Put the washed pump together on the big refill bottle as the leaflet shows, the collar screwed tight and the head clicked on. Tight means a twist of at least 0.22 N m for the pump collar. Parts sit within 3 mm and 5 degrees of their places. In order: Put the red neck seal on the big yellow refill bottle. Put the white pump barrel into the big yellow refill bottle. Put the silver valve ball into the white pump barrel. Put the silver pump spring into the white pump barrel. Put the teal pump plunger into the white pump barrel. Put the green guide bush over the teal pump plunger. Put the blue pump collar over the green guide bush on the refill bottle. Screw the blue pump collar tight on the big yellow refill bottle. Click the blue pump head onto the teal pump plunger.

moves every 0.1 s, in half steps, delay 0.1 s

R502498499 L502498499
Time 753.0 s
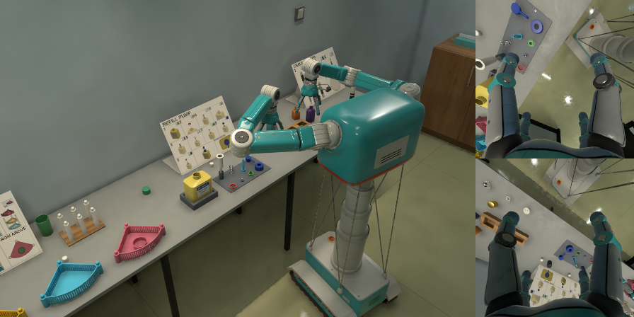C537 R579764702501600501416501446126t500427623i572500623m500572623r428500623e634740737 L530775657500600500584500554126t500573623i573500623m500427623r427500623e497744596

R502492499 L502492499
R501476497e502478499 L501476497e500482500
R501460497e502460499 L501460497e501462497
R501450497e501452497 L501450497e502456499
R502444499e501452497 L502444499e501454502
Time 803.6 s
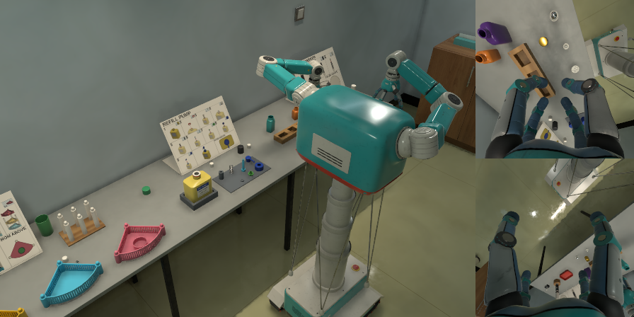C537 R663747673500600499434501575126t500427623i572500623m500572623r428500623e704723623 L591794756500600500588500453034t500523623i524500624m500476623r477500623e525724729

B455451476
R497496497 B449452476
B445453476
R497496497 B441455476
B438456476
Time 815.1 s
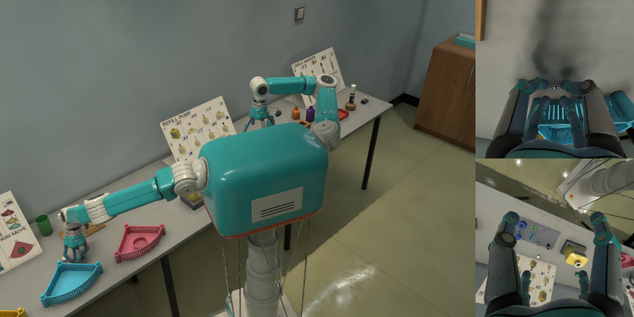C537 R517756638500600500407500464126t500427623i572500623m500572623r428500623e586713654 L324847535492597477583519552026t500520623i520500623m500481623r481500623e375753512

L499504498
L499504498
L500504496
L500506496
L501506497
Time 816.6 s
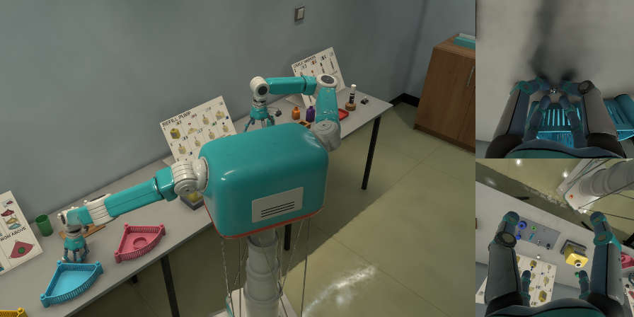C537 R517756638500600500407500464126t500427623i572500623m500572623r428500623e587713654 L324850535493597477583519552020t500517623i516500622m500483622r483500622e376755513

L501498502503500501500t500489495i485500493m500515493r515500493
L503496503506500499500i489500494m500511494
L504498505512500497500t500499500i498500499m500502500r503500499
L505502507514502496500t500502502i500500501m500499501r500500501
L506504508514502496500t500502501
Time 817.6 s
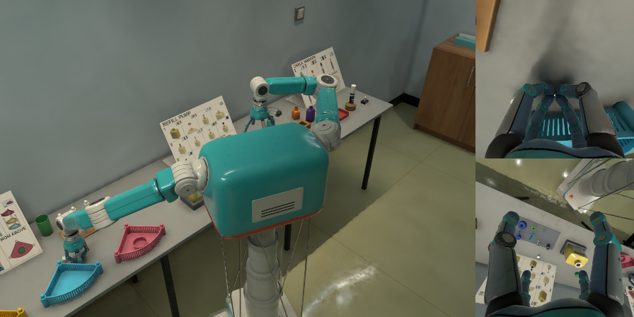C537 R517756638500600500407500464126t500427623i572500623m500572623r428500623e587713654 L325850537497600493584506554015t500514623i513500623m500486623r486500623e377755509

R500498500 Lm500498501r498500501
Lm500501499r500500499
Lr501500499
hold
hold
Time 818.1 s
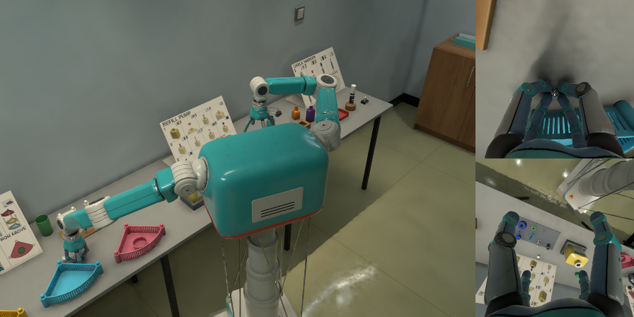C537 R517757638500600500407500464126t500427623i572500623m500572623r428500623e587713654 L324850537497600492584507554016t500515624i514500623m500485623r485500623e376755509

L502500499505500498500
L502502499513500494500
L500502500513500494500
Lt500501500
hold
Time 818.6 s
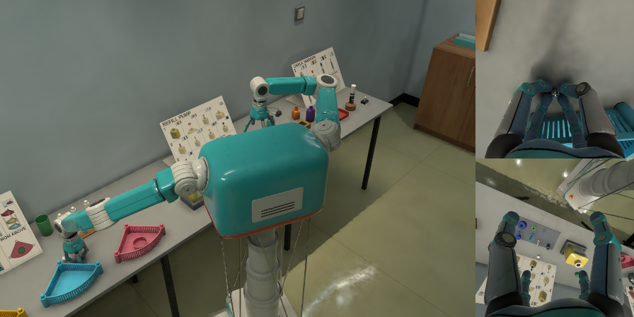C537 R517757638500600500407500464126t500427623i572500623m500572623r428500623e587713654 L324851537500600500584500554015t500514623i514500623m500485623r485500623e377756509

Lt500499500i498500500m500501500r502500500
Lt500496500i495500500m500505500r505500500
hold
Lt500495500i495500500m500505500r505500500
L502498499t500498499i497500498m500503498r503500498
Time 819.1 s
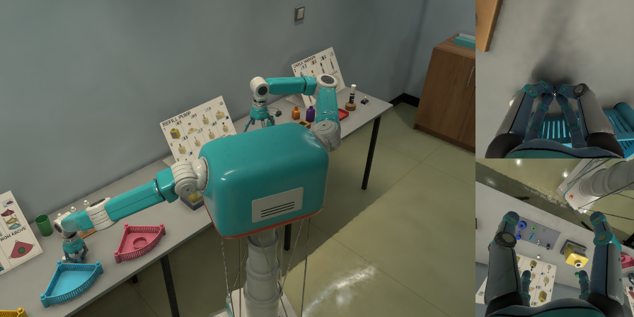C537 R517757638500600500407500464126t500427623i572500623m500572623r428500623e587713654 L324850538500600500584500554010t500511624i511500624m500488624r488500624e377756509

L502496499t500494497i491500495m500510495r509500495
Lt500490494i485500491m500516491r515500491
L499494498t500489493i484500490m500517490r516500490
hold
Lt500490494r515500491
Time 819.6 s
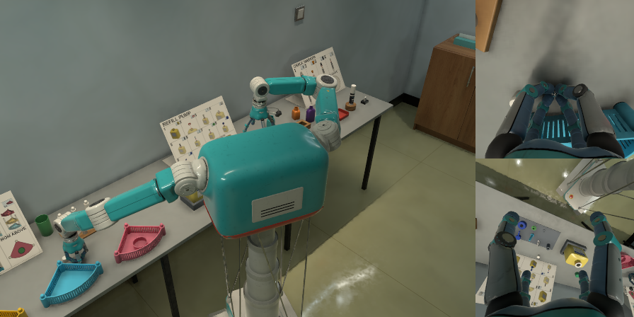C537 R517757638500600500407500464126t500427623i572500623m500572623r428500623e587713654 L324850537500600500584500554008t500510622i510500623m500489623r489500622e377755508

Li485500491
L502496499
L503478501
L504454505
L508428509
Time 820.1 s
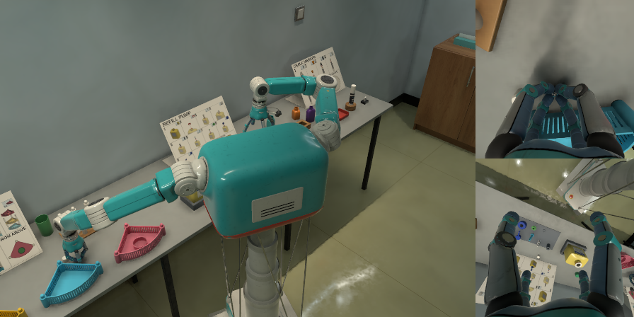C537 R517757638500600500407500464126t500427623i572500623m500572623r428500623e587713654 L325844538500600499584500554008t500510622i510500623m500489623r489500622e376751506

L512408512
L524406525
L544416540
L561434550
L570450557
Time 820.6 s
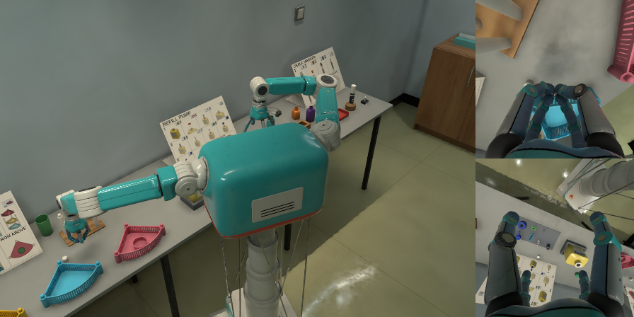C537 R517757638500600500407500464126t500427623i572500623m500572623r428500623e587713654 L336822548499600499584501554008t500510622i510500623m500489623r489500622e374730500

L577464562
L578472564
L580476563
L580480563
L581482565501500497500
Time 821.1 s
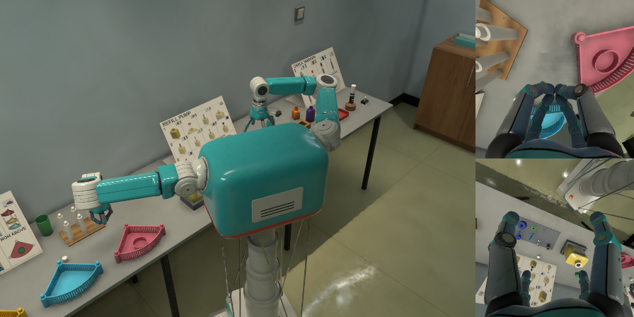C537 R517757638500600500407500464126t500427623i572500623m500572623r428500623e587713654 L356816564499600499584501554008t500510622i510500623m500489623r489500622e373727503

L581480565
L581480565
L581480565
L581480565
L580480563
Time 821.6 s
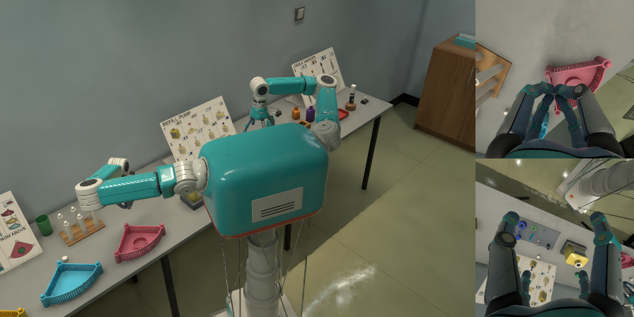C537 R517757638500600500407500464126t500427623i572500623m500572623r428500623e587713654 L378811583500600500584500554008t500510622i510500623m500489623r489500622e372737513

L581480565
L581480565
L581480565
L582480562
L583480564
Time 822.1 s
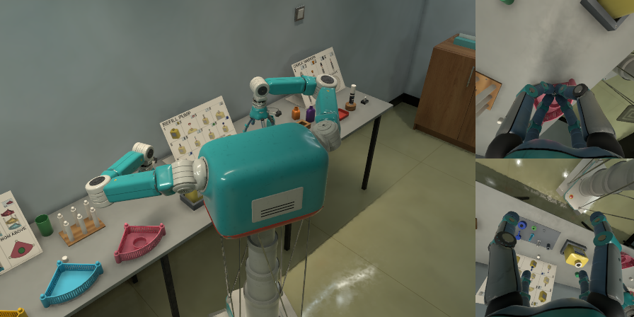C537 R517757638500600500407500464126t500427623i572500623m500572623r428500623e587713654 L401806601500600500584500554007t500510622i510500623m500489623r489500622e374749533

L581480565
L581482565
L581484565
L581486565
L581488565
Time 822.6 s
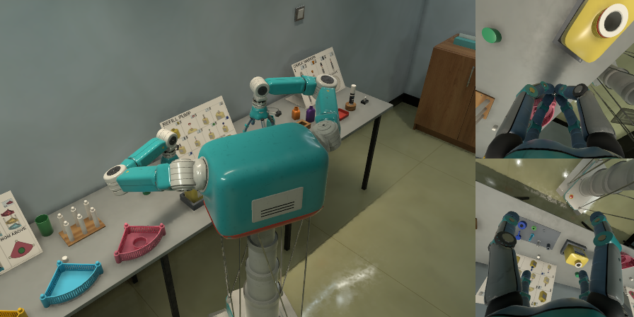C537 R517757638500600500407500464126t500427623i572500623m500572623r428500623e587713654 L423802619500600500584500554007t500510622i510500623m500489623r489500622e384755558

L580496563
L577504562
R501496497 L564510551
L546512536
L528506518
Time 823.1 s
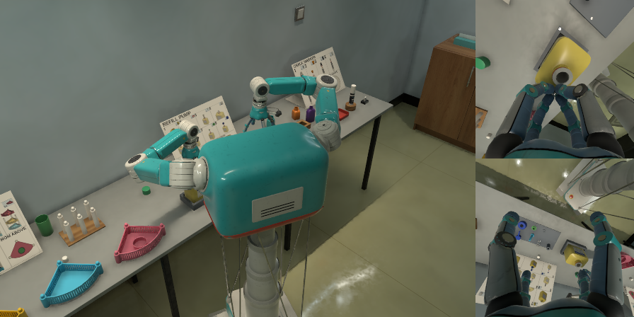C537 R517757638500600500407500464126t500427623i572500623m500572623r428500623e587713654 L442804634500600500584500554007t500510622i510500623m500489623r489500622e398757577

L511500504
hold
hold
hold
hold
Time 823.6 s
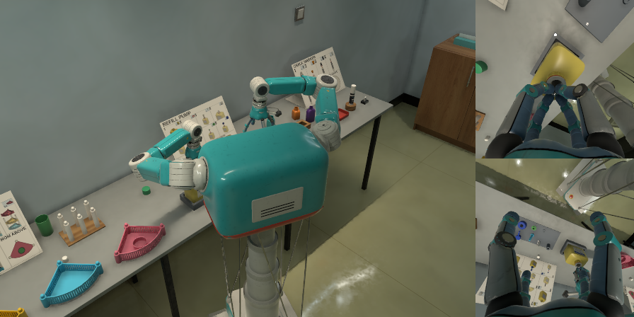C537 R517757638500600500407500464126t500427623i572500623m500572623r428500623e587713654 L444805635500600500584500554007t500510622i510500623m500489623r489500622e399758577

Li486500492m500517489r514500492
hold
hold
L502506495
L505516491
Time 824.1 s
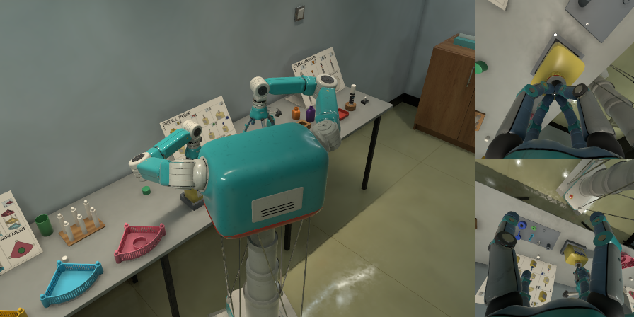C537 R517757638500600500407500464126t500427623i572500623m500572623r428500623e587713654 L444806635500600500584500554007t500510622i510500623m500489623r489500622e399758577

L503518492
L500514496
L499508498
hold
hold
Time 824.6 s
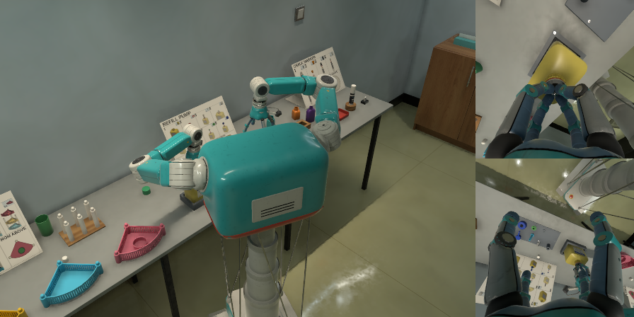C537 R517757638500600500407500464126t500427623i572500623m500572623r428500623e587713654 L444809634500600500584500554007t500510622i510500623m500489623r489500622e399760576

hold
Lt500495497i493500496m500509495r507500496
Lt500499500i499500500m500501500r501500500
Lt500501500i501500500m500499500r499500500
Lt500503500i502500500m500498500r497500500
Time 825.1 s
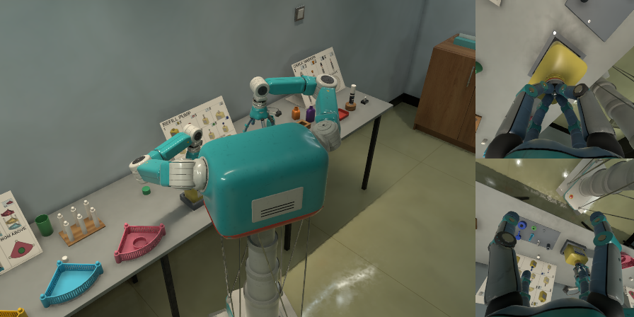C537 R517757638500600500407500464126t500427623i572500623m500572623r428500623e587713654 L444809634500600500584500554010t500511623i512500623m500488623r488500623e399760576

Lt500504499i503500499m500497499r496500499
Lt500506500i506500500m500494500r494500500
Lm500495500r496500500
Lr497500501
Li502500500
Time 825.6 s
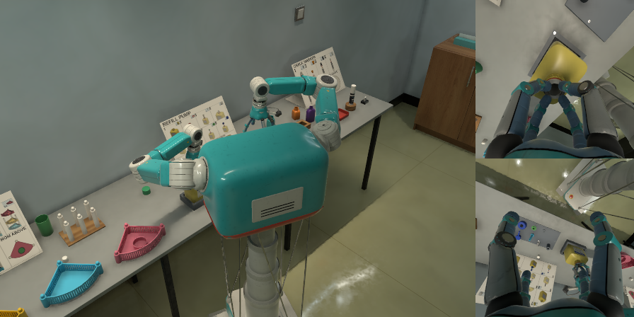C537 R517757638500600500407500464126t500427623i572500623m500572623r428500623e587713654 L444809634500600500584500554022t500518623i517500623m500482623r482500623e399760576

Lt500501500
Li501500500
hold
hold
hold
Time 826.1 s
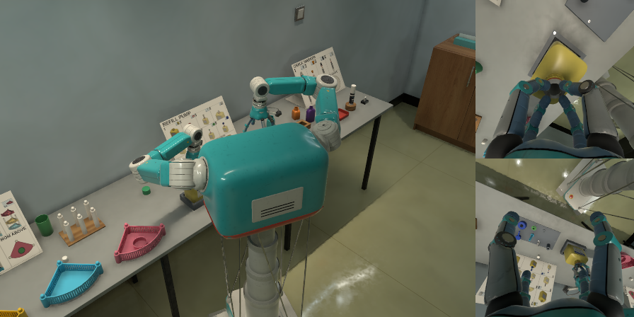C537 R517757638500600500407500464126t500427623i572500623m500572623r428500623e587713654 L444809634500600500584500554024t500519623i518500623m500482623r482500623e399760576

L502486499e503502501
L502466499
L500452491t500501500i501500500m500499500r499500500
L497446479e478466501
L494450457t500503500i504500500m500496500r496500500e464458487
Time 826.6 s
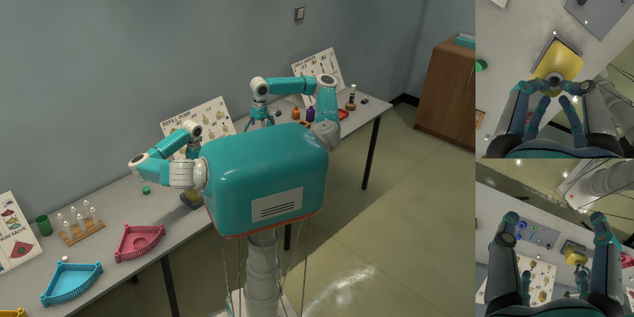C537 R517757638500600500407500464126t500427623i572500623m500572623r428500623e587713654 L443799631500600500584500554025t500519623i519500623m500481623r481500623e397756577

L487460431t500503500i503500500e451456467
L486472423t500504500i504500500m500496500r496500500e450468456
L489482435
L495488459
L499494483
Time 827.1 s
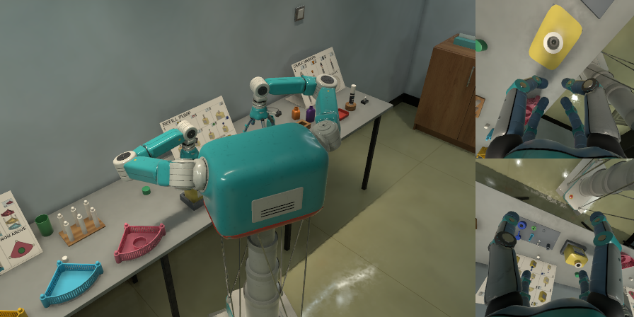C537 R517757638500600500407500464126t500427623i572500623m500572623r428500623e587713654 L441794615500600501584500554034t500524623i524500623m500477623r477500623e386749567

hold
L499496498
hold
L500496500 B500500499
B499500493
B497500485
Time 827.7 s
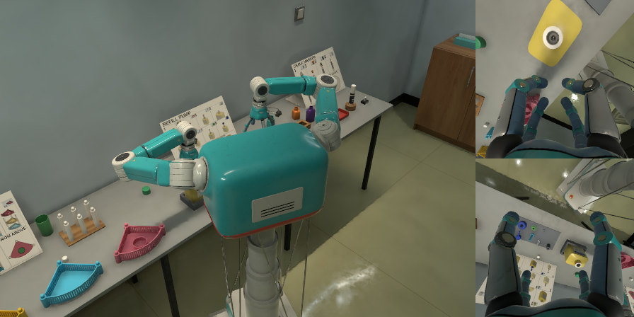C537 R518757638500600500407500464126t500427623i572500623m500572623r428500623e587713653 L441794616500600500585500553034t500524623i524500623m500476623r476500623e386749568

B495500476
B494499470
B493498463
B491497456
R503498501 L503498501 B490496448
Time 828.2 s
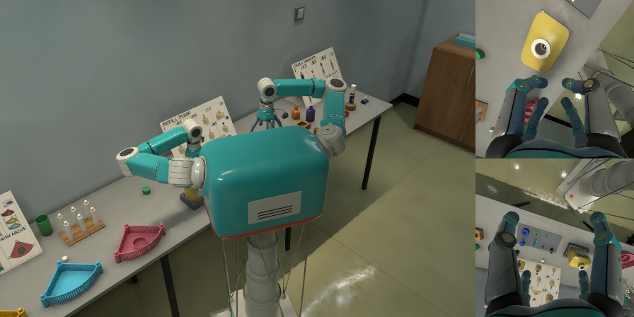C537 R527756634500600500403500474126t500427623i572500623m500572623r428500623e600713640 L449794620500600500590500544034t500524623i524500623m500476623r476500623e390749579

B489494440
B488492434
B487491424
L500496500 B486490415
B485488407
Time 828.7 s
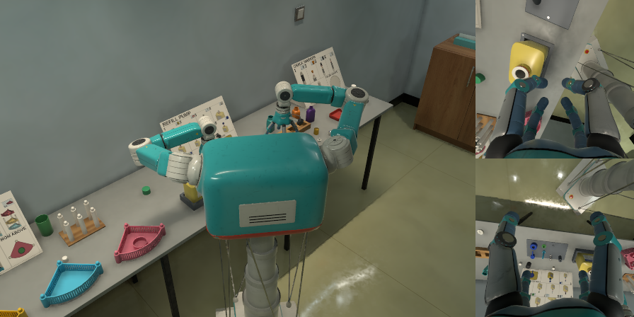C537 R545757623500600500400500494126t500427623i572500623m500572623r428500623e617713614 L465794625500600500597500526034t500524623i524500623m500476623r476500623e400749597

R501496497 L502496499 B485487398
B486485393
R503498501500502500500 B486483390
R502498499 B485481391
B484479392
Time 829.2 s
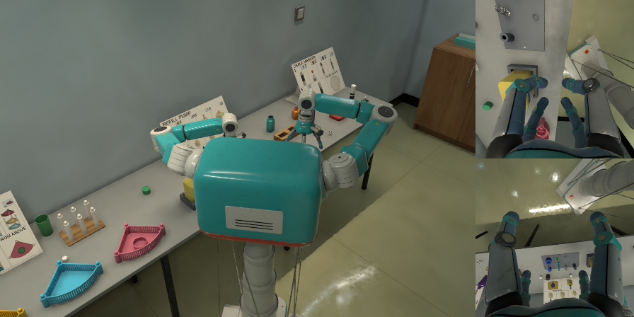C537 R569757602500600500404500526126t500427623i572500623m500572623r428500623e634713573 L493794629500600500600500494034t500524623i524500623m500476623r476500623e421749622

L499498498 B485476394
B485473395
B485471396
L499496498 B485469400
B485466406
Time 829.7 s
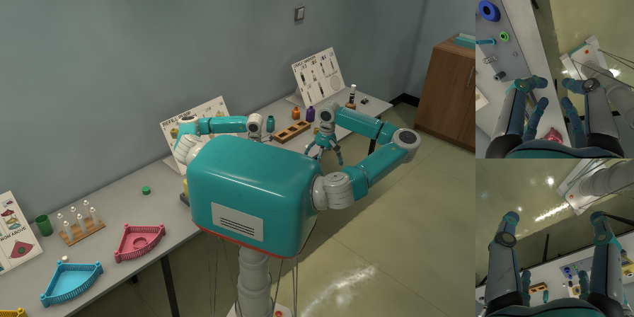C537 R582757581500600500414500550126t500427623i572500623m500572623r428500623e638713533 L516794626500600500595500469034t500524623i524500623m500476623r476500623e447749639

B486464410
B487462414
B488460421
B488457432
B489455444
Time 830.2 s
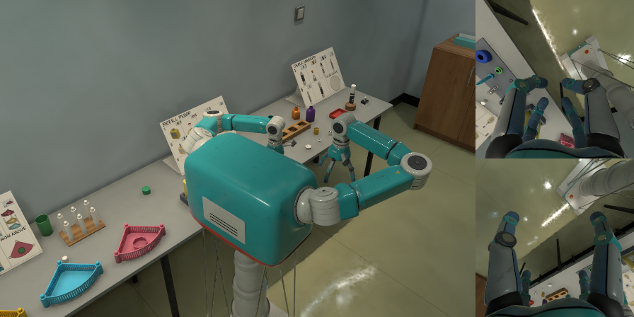C537 R590757560500600500428500569126t500427623i572500623m500572623r428500623e633713502 L537794619500600500585500447034t500524623i524500623m500476623r476500623e471749648

R498496501500498500500 B490454450
B492452458
B493451469
R498498501 L498498501 B495450482
B499449484
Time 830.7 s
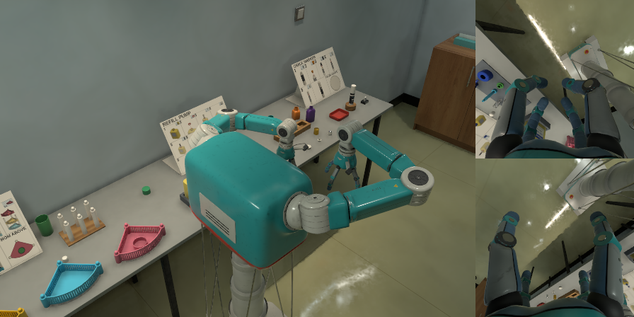C537 R592757551499600500435500576126t500427623i572500623m500572623r428500623e629713490 L545794615500600500579500439034t500524623i524500623m500476623r476500623e481749650

L497496497500500500500 B506449488
B515448509
L502500505 B523448522
R497496508 L496498506 B530449522
B537450523
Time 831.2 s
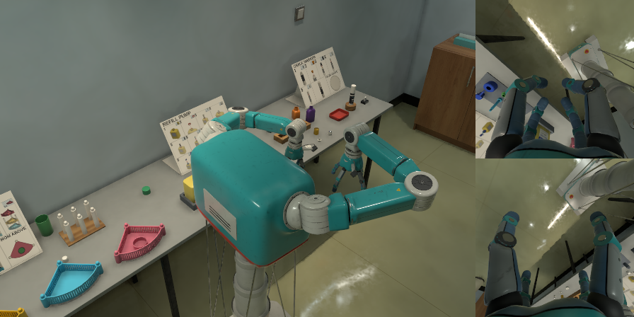C537 R599757551500600500439500579126t500427623i572500623m500572623r428500623e635713489 L556794618500600500575500434034t500524623i524500623m500476623r476500623e496749657

B544450523
B551451523
B556452523
B562453523
B566454523
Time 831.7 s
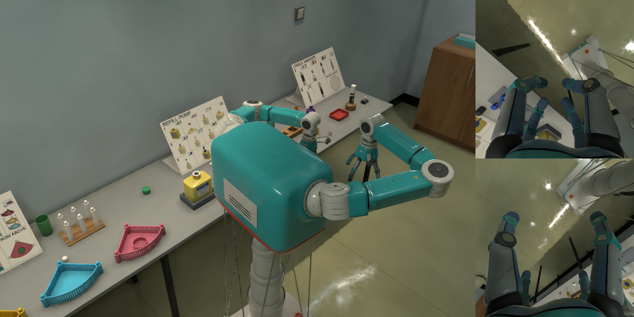C537 R619756566500600500439500579126t500427623i572500623m500572623r428500623e656713505 L576794633500600500575500434034t500524623i524500623m500476623r476500623e517749674

B569456523
B572457524
B573458524
B574460524
B575461524
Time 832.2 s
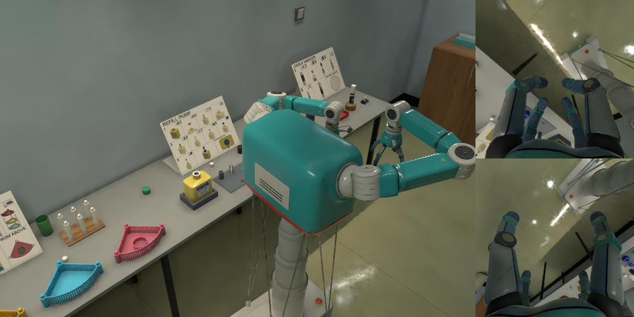C537 R652756590500600500439500579126t500427623i572500623m500572623r428500623e686713528 L608794658500600500575500434034t500524623i524500623m500476623r476500623e547749696

B574462524
B573463524
B572465524
B568466524
L497496499 B564467525
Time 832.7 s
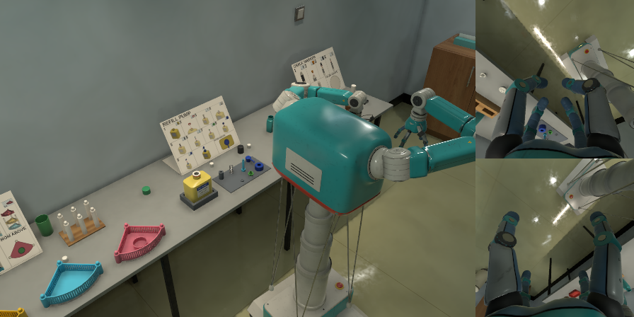C537 R682757614499600500439500580126t500427623i572500623m500572623r428500623e716713551 L639795681500600500575500434034t500524623i524500623m500476623r476500623e577749719

B561468525
B557469525
B552470525
B545471525
B539471525
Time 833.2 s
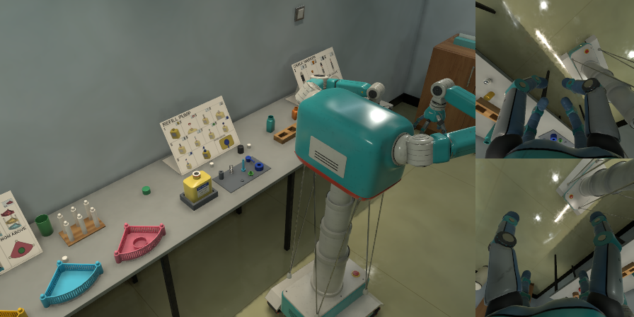C537 R703757630499600500439500580126t500427623i572500623m500572623r428500623e739713568 L660794697500600500575500434034t500524623i524500623m500476623r476500623e600749737

B533472525
B526472525
B518472525
B512472525
B506472526
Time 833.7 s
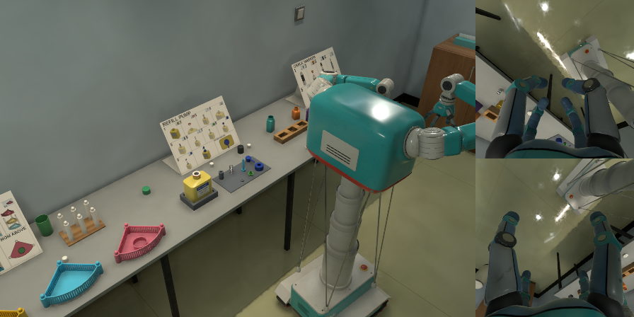C537 R714757638499600500439500579126t500427623i572500623m500572623r428500623e748713576 L670794705500600500575500434034t500524623i524500623m500476623r476500623e608749744

B503473526
B504475515
B506475519
B507475531
R496498502 L496498502 B508476543
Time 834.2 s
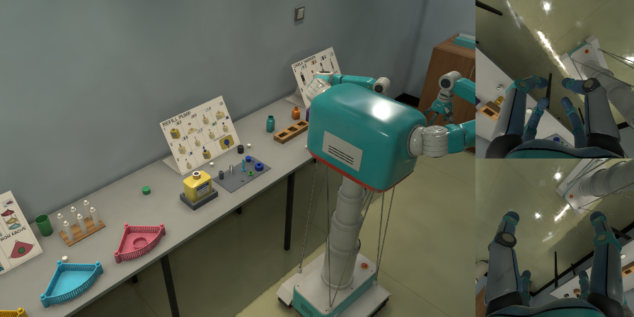C537 R714757645499600500434500575126t500427623i572500623m500572623r428500623e752713585 L665794709500600500580500440034t500524623i524500623m500476623r476500623e601749743

B510477550
B511479558
B512480570
L498498501500498500500 B513482576
B513484582
